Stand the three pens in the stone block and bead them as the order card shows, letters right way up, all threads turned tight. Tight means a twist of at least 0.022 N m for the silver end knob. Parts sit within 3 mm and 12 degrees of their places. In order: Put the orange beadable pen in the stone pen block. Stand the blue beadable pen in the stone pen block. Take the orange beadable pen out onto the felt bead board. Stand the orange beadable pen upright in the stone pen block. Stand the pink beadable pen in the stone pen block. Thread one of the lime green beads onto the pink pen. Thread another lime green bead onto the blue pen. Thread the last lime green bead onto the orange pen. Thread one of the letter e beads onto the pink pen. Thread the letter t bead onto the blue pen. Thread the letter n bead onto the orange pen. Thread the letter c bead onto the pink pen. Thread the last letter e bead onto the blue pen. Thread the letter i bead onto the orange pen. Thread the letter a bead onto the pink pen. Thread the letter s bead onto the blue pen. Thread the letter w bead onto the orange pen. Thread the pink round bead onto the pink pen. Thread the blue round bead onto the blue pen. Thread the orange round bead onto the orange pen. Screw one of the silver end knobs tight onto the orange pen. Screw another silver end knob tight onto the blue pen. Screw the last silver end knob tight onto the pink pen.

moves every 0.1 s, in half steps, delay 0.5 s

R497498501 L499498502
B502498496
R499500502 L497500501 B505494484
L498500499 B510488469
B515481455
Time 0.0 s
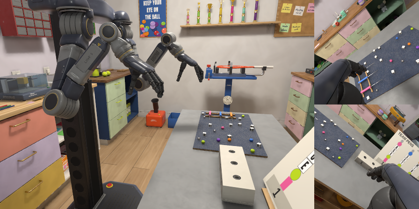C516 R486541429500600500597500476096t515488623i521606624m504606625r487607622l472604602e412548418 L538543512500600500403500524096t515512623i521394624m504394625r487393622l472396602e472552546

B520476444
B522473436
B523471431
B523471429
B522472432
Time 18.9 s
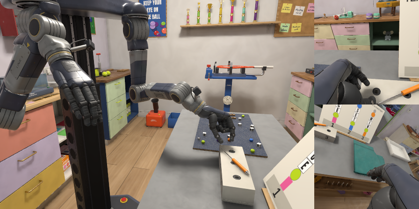C516 R451541370500600500575500434096t515488623i521606624m504606625r487607622l472604602e380548394 L558581416519584450402512483013t514473625i515434626m507456574r490460566l478461560e474557498

L526498602536508501500
L526498602535508502500
L527498600533508502500
L529498601534508500500
L528498602536506501500
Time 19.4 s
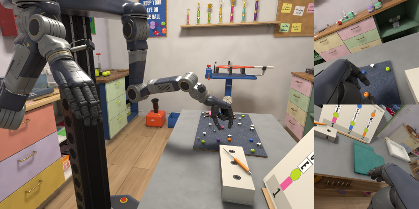C516 R451541370500600500575500434096t515488623i521606624m504606625r487607622l472604602e380548394 L566581445516597479401515495013t515473625i515434626m507456574r490460566l478461560e471557501

L526500602536506501500
L524502601536508501500
L527502600536508501500
L526502602534508500500
L525504599534508500500
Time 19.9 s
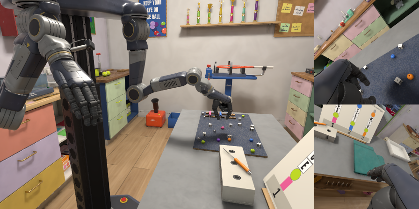C516 R451541370500600500575500434096t515488623i521606624m504606625r487607622l472604602e380548394 L573581474514599510401513508013t515473625i515434626m507456574r490460566l478461560e471557500

L522516591531508501500
L518530577530506500500
L513538557525506500500
L508540536520504501500
L503532520513502500500
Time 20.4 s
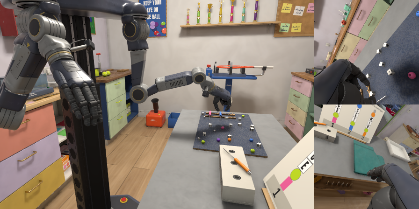C516 R451541370500600500575500434096t515488623i521606624m504606625r487607622l472604602e380548394 L581581503515590541402508518013t515473625i515434626m507456574r490460566l478461560e474557497

L501522512508502497500
L499512506
L498506504503500499500
hold
hold
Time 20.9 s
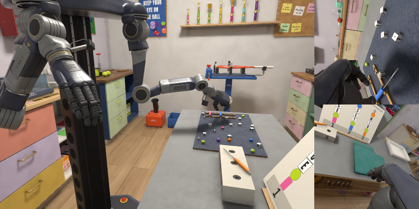C516 R451541370500600500575500434096t515488623i521606624m504606625r487607622l472604602e380548394 L586589522516577561403501525013t515473625i515434626m507456574r490460566l478461560e476557497

hold
hold
hold
L498500499
hold
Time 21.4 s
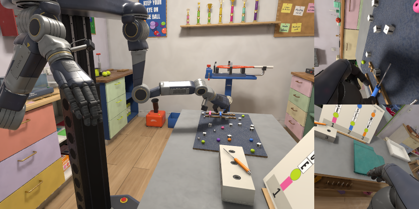C516 R451541370500600500575500434096t515488623i521606624m504606625r487607622l472604602e380548394 L586592524517574565403500526013t515473625i515434626m507456574r490460566l478461560e475557497

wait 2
L500502504
L500508509
L502514513
L504516513
L502514513
L501512512
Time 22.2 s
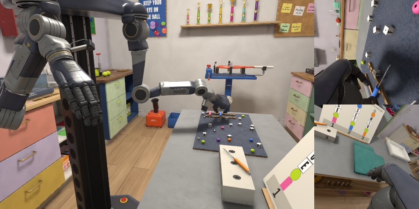C516 R451541370500600500575500434096t515488623i521606624m504606625r487607622l472604602e380548394 L586592524517574565403500526013t515473625i515434626m507456574r490460566l478461560e475557497

L502508510
L501506507
hold
hold
Lt501495500i500505500
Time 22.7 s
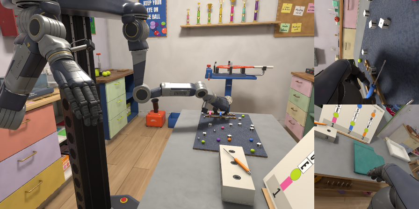C516 R451541370500600500575500434096t515488623i521606624m504606625r487607622l472604602e380548394 L587596527517574565403500526013t515473625i515434626m507456574r490460566l478461560e476557497

Li500506500
Lt500495500i500506500
Lt500495500i501506500
Lt500495500i501506500
Lt500495500i501506500
Lt500498499i500504499
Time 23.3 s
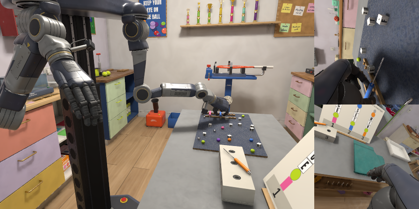C516 R451541370500600500575500434096t515488623i521606624m504606625r487607622l472604602e380548394 L588597528517574565403500526011t515472625i515435626m507456574r490460566l478461560e477557497

Lt501493498i501508497m500500498r500499499l501500498
Lt501490497i501510496m500500497r500500497
Lt501490497i501509497m500500497l501500497
Lt501489497i502510497m500500497r500500497
Lm500500497r500500497l501500497
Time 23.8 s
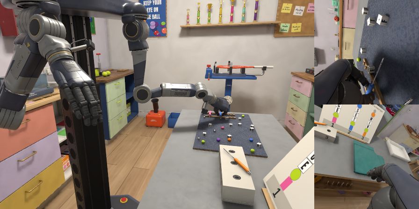C516 R451541370500600500575500434096t515488623i521606624m504606625r487607622l472604602e380548394 L588597528518574565403500526001t515465625i516442627m507456574r490460566l478461560e477557497

Lt501490497m500500497r500500497
L497496501
L497484501m500500497r500500497l500500498
L498468499
L495452484497500501500m500500497r499499498l500499498
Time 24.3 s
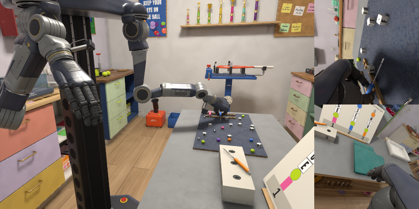C516 R451541370500600500575500434096t515488623i521606624m504606625r487607622l472604602e380548394 L588597528517574565403500526000t515465625i516444626m507456570r490460563l479461557e477557497

L490442463493498501500
L484448435482494500500m500499498r500499499l500499499
L480460413470492500500
L476468404464490499500
L475472401463490501500m500500499r499499499l500499499
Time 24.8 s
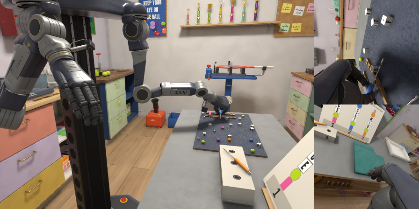C516 R451541370500600500575500434096t515488623i521606624m504606625r487607622l472604602e380548394 L587594528517574565403500526000t515464625i517444626m507456566r491460558l479461553e477557497

L475476401463490501500
L478476400462490500500
L477476402462490500500t502490497r500498499
L477476402463490501500
L475476401463490501500
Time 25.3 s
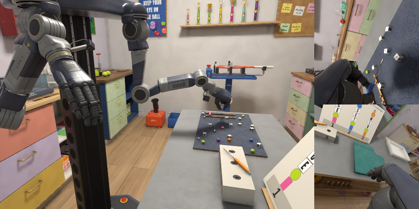C516 R451541370500600500575500434096t515488623i521606624m504606625r487607622l472604602e380548394 L583582508515586550402505520000t515464625i517444626m507455563r491459557l479460552e476557497

L477476402462490498500
L477478402462490498500
L475480401462490500500
L474482403463490501500
L474482403463492501500
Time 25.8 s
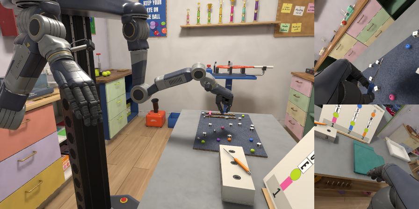C516 R451541370500600500575500434096t515488623i521606624m504606625r487607622l472604602e380548394 L577576479511598518401510508000t515464625i517444626m507455563r490457556l478459551e476557496

L477484402462492498500
L475486401462490498500
L475490401463490501500
L476492399463490501500
L475496401462490500500
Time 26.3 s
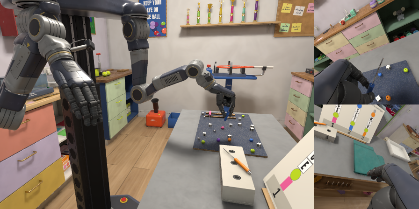C516 R451541370500600500575500434096t515488623i521606624m504606625r487607622l472604602e380548394 L570571450512598485401511494000t515464625i517444626m507455563r490457556l478459551e477557495

L475498401462490498500
L476500408467490498500
L477502418469492499500
L482508434475494500500
L486514450482496500500
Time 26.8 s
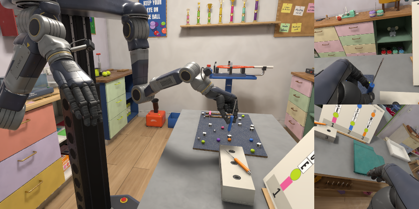C516 R451541370500600500575500434096t515488623i521606624m504606625r487607622l472604602e380548394 L564567421515587453402507482000t515464625i517444626m507455563r490457556l478459551e478556492

L491514470
L496514487
L497510496
L498504499
hold
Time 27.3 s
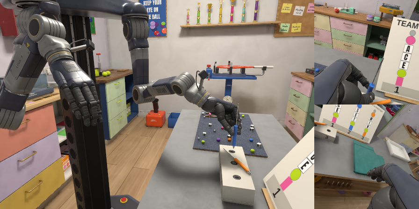C516 R451541370500600500575500434096t515488623i521606624m504606625r487607622l472604602e380548394 L558568396520570431404501473000t515464625i517444626m507455563r490457556l478459551e480555487

hold
hold
hold
hold
hold
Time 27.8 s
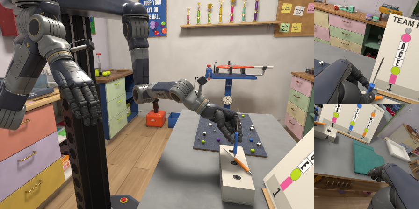C516 R451541370500600500575500434096t515488623i521606624m504606625r487607622l472604602e380548394 L557571391521567429404500472000t515464625i517444626m507455563r490457556l478459551e480555485

L500498504
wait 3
L500506500
L501514498501500503500
L501522498
L502528501502500501500
L501534503
L499536502
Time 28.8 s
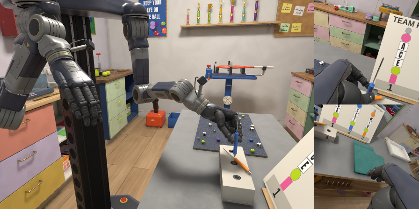C516 R451541370500600500575500434096t515488623i521606624m504606625r487607622l472604602e380548394 L557571391521567429404500472000t515464625i517444626m507455563r490457556l478459551e480555485

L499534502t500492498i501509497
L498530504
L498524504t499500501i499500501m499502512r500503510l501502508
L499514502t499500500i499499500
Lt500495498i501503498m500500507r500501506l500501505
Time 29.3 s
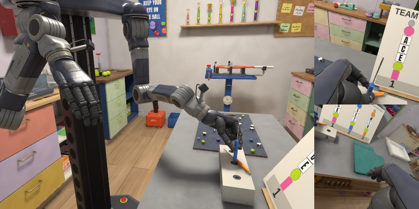C516 R451541370500600500575500434096t515488623i521606624m504606625r487607622l472604602e380548394 L558578390520568430404499472000t516463624i517446626m507455563r490457556l478459551e480555485

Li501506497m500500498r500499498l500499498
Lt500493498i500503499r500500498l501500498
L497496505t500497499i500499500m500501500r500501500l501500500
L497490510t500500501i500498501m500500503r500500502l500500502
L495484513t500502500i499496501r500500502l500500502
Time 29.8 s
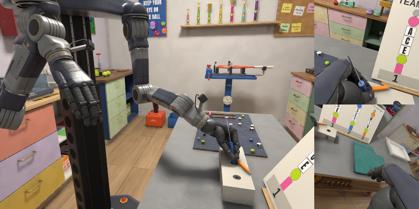C516 R450541370500600500575500434096t515488623i521606624m504606625r487607622l472604602e380548394 L557585390520568430404500472000t516462625i516447626m506457572r490460564l479461558e480555486

L492480519t500502500i499495502
L492478519t500503499i499494501
L493480517t499508499i498486500
L495486513t499513499i498482498r500500501
L498490508t499510499i499488499l500500501
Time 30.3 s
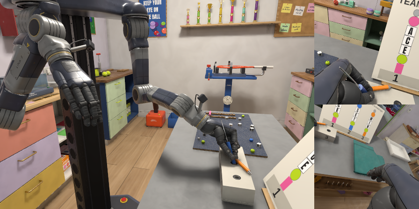C516 R451542370500600500575500434096t515488623i521606624m504606625r487607622l472604602e380548394 L557584391520568430404499472000t516464625i517451625m506458572r490460564l479460558e479555486

L499494506t500502500i500496500
L498496504t500496501i500502501
hold
Lt500497500m500499501
hold
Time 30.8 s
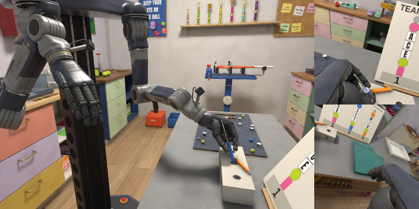C516 R451541370500600500575500434096t515488623i521606624m504606625r487607622l472604602e380548394 L555580395520568430404499472011t515473624i515437625m506457574r490460565l479461559e478556489

hold
L498500504
L495500504
L494500503
hold
hold
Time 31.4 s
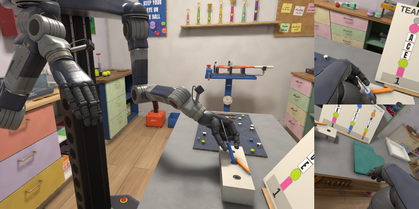C516 R451541370500600500575500434096t515488623i521606624m504606625r487607622l472604602e380548394 L555579395520568430404499472013t515473624i515433626m506456574r490460566l479461560e478556490

Lt500496500i500505500
Li501506500
Lt500496500i501507500
Lt500496500i501506500
Lt499496500i500506500
Lt499496500i500506500
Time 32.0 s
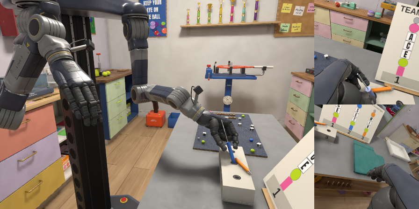C516 R451541370500600500575500434096t515488623i521606624m504606625r487607622l472604602e380548394 L554579395520568430404499472013t515473624i515433626m506456575r490460566l479461560e477556490

Lt500499499i500504499
L498500504t501495498i501506497m500500498r500500499l500500499
Lt501493498i501506497m500500497r500500497l500500497
Li501507498m500500497
Lm500500497r500500497l501500497
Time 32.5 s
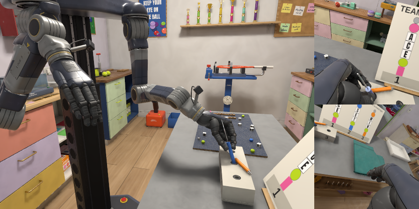C516 R451541370500600500575500434096t515488623i521606624m504606625r487607622l472604602e380548394 L555579395520568430404499472003t515467625i516442626m506456575r490460566l479461560e477556490

Lm500500497r500500497
Lm500500497l500499498
hold
L500498500504500502500m500500497r500499499l500499498
L501496498507500504500
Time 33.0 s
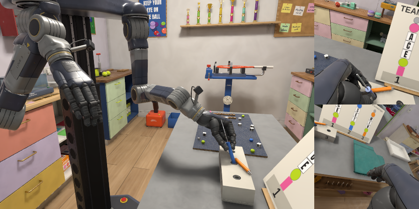C516 R451542370500600500575500434096t515488623i521606624m504606625r487607622l472604602e380548394 L555579396520568430404499472001t515466624i516444626m506456572r490460563l479460557e477556490

L503494495510500507500
L504494493515500510500r499499499
L506494492519500510500
L507492490523500512500
L506492488524500515500
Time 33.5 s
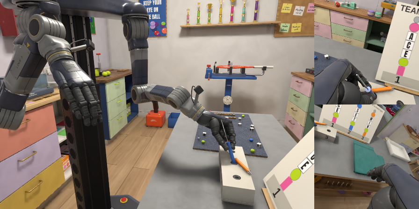C516 R451541370500600500575500434096t515488623i521606624m504606625r487607622l472604602e380548394 L555579395520570431404499472001t515466624i516444626m506456567r490459560l479459554e477556490

L506492488522500514500
L507494490520500513500
L506494492519500512500
L504496493515500510500
L503498495512500506500
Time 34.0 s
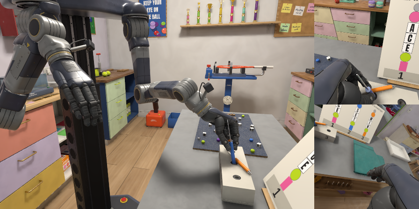C516 R451541370500600500575500434096t515488623i521606624m504606625r487607622l472604602e380548394 L556578393512582444404494471001t515466624i516444626m506456566r490458559l479459553e482554481

L504498497509500505500
hold
L500498500502500501500
hold
L499498502
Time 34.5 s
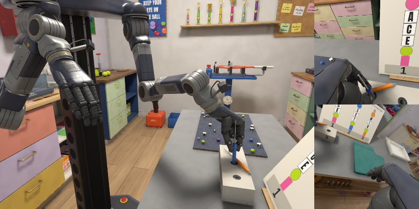C516 R451541370500600500575500434096t515488623i521606624m504606625r487607622l472604602e380548394 L557578391502591459405489470001t515466624i516444626m506456566r490458559l479459553e489548469

hold
hold
L499502502
L499508502
L501512503
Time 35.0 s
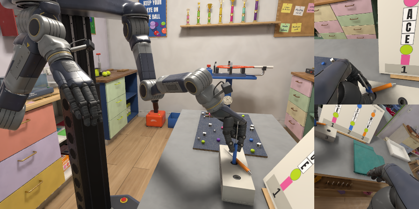C516 R451541370500600500575500434096t515488623i521606624m504606625r487607622l472604602e380548394 L558577390501593462406488469001t515466624i516444626m506456566r490458559l479459553e490546466

L500516504
L500516504
L499516502
L499514502
L499512502
L499506502
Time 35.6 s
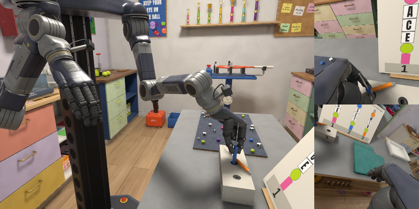C516 R451541370500600500575500434096t515488623i521606624m504606625r487607622l472604602e380548394 L558580390501593462405488469001t515466624i516444626m506456566r490458559l479459553e490547467

L501502503
L501502503
Lt501495499i501505498
Lt500498500i500502500
Lt500501500i500499500
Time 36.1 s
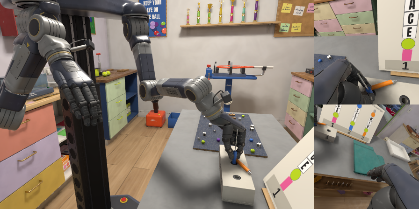C516 R451541370500600500575500434096t515488623i521606624m504606625r487607622l472604602e380548394 L558584390501593462406488469001t515466624i516444626m506456566r490458559l479459553e490547467

Lt500502500i500498500
Lt500503500i500496500
Lt500504500i499495500
Lt500506499i498488499m500501503r500500502l500500502
Lt500503500i498488499m500501505
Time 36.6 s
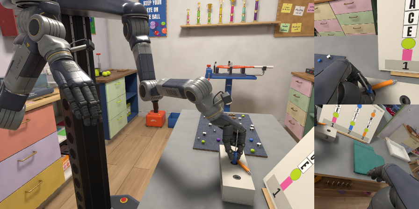C516 R451541370500600500575500434096t515488623i521606624m504606625r487607622l472604602e380548394 L558584390501593462406488469002t515467625i516444626m506456566r490458559l479459553e490547468

Lt500501500m500500505l501502503
Li500499500m500500504r500500502l501502503
Li500503501l501502503
Lm500500502r500500502l500500502
Li500502500r500500502
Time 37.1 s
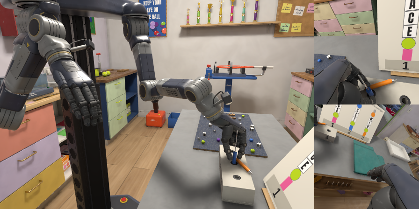C516 R451541370500600500575500434096t515488623i521606624m504606625r487607622l472604602e380548394 L558584390501593462406488469012t515473624i515436625m506457568r490458560l478459554e490547467

L499498502r500500502l500500501
Ll500500501
Lr500501501
hold
L499496502r500501501
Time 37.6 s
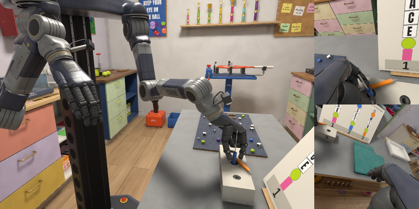C516 R451541370500600500575500434096t515488623i521606624m504606625r487607622l472604602e380548394 L558584390501593462406488469013t515473625i515433626m507457573r490459564l479461558e490547468

L498484504
L500466504
L500444504
L499426506
L498410508
L502402505502502501500
L505418494509504500500
L510444485517506498500
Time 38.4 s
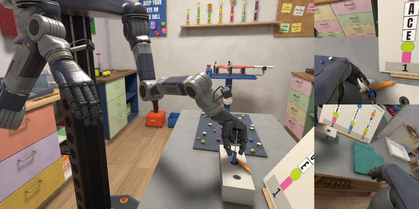C516 R451541370500600500575500434096t515488623i521606624m504606625r487607622l472604602e380548394 L558579391501593462406488469013t515473625i515433625m506457574r490460566l478461559e490547467

L513472480525508495500
L514490478527510496500
L510498481522510496500
L506498488518508496500
L504498493513504498500
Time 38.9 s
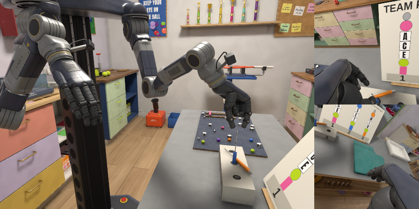C516 R451541370500600500575500434096t515488623i521606624m504606625r487607622l472604602e380548394 L559557390500594466405490471013t515473625i515433625m506457574r490460566l478461559e494542461

L502498496507502499500
L501500498503502499500
hold
L501498503500500500500
L501498503
